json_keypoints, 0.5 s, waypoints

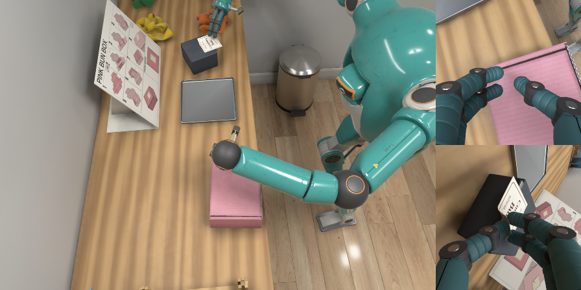R 546 -414 95, 48 68 -55, 18 54 82, 0, tips 0 -8 145, 12 7 146, -12 4 146. L 581 186 141, -7 -50 -86, -86 47 -20, 11, tips 0 15 145, 12 -14 147, -12 -14 147. Base. Camera 645 771 1115, -3 -54 -84, -99 15 -5
{"right": {"points": [488.0, -495.7, 161.7, 543.9, -419.5, 87.1, 547.6, -408.7, 103.5], "thumb": [0.0, -7.9, 145.3], "index": [11.5, 6.7, 146.1], "middle": [-11.5, 4.2, 145.6]}, "left": {"points": [589.4, 246.3, 244.3, 567.5, 193.4, 137.7, 594.5, 178.7, 144.0], "thumb": [0.0, 15.0, 145.1], "index": [11.5, -13.5, 146.5], "middle": [-11.5, -13.6, 146.6]}, "base": [0.0, 0.0, 0.000]}

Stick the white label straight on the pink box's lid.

{"right": {"points": [491.6, -519.4, 169.4, 542.3, -423.2, 117.8, 547.7, -418.1, 136.4], "thumb": [0.0, 5.1, 138.7], "index": [11.5, -3.0, 141.9], "middle": [-11.5, -0.4, 142.5]}, "left": {"points": [588.9, 246.0, 244.8, 566.9, 193.3, 138.0, 594.1, 178.4, 144.5], "thumb": [0.0, 15.5, 144.8], "index": [11.5, -13.2, 146.3], "middle": [-11.5, -12.9, 146.5]}, "base": [0.0, -0.1, 0.000]}
